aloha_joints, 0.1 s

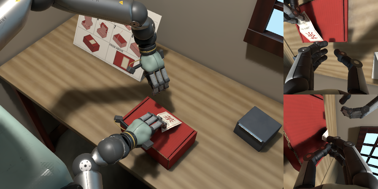R joints -5 1 -52 115 65 -32 -23, 517 -29 147, 91 -4 -42, 42 -2 91, 0, tips 0 -8 144, 23 -1 145, 0 6 146, -23 -1 145. L joints 101 16 -125 70 -47 35 46, 627 68 162, -9 -33 -94, 27 90 -35, 16, tips 0 18 145, 23 -16 147, 0 -16 146, -23 -16 147. Torso joints 820. Base. Camera 66 -349 990, 47 41 -78, 65 -76 -1
[1.761, 0.287, -2.187, 1.217, -0.821, 0.618, 0.805, 0.13, 0.000, 0.018, 0.145, 0.023, -0.016, 0.147, 0.000, -0.016, 0.146, -0.023, -0.016, 0.147, -0.096, 0.010, -0.915, 2.005, 1.134, -0.560, -0.399, 0.00, 0.000, -0.008, 0.144, 0.023, -0.001, 0.145, 0.000, 0.006, 0.146, -0.023, -0.001, 0.145, 0.820, 0.000, 0.000, 0.000]

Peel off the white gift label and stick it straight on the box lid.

[1.761, 0.287, -2.187, 1.217, -0.820, 0.618, 0.804, 0.13, 0.000, 0.018, 0.145, 0.023, -0.017, 0.147, 0.000, -0.016, 0.146, -0.023, -0.016, 0.147, -0.118, 0.028, -0.937, 1.995, 1.138, -0.529, -0.368, 0.00, 0.000, -0.004, 0.143, 0.023, -0.001, 0.144, 0.000, -0.003, 0.142, -0.023, -0.001, 0.145, 0.821, 0.000, 0.000, 0.000]
